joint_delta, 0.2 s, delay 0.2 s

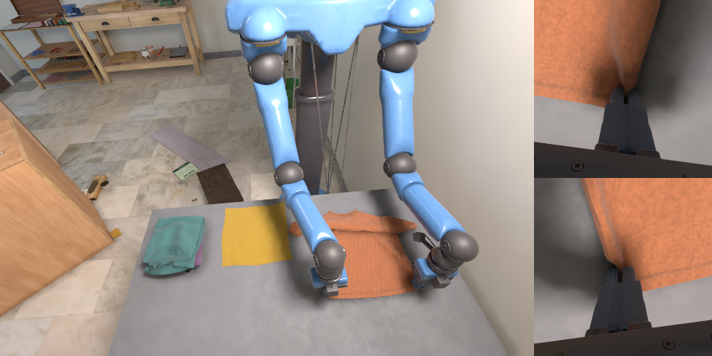R joints -11 36 67 5 -99 12, 640 -86 830, 5 9 -99, 0 100 9, 3. L joints 0 35 69 5 -101 1, 645 193 829, 4 -9 -100, 1 100 -9, 3. Torso joints 627. Base. Camera 895 -243 1643, -68 0 -73, 7 100 -6

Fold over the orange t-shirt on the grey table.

R500497507500497500503 L499497507500497501497 B529501500
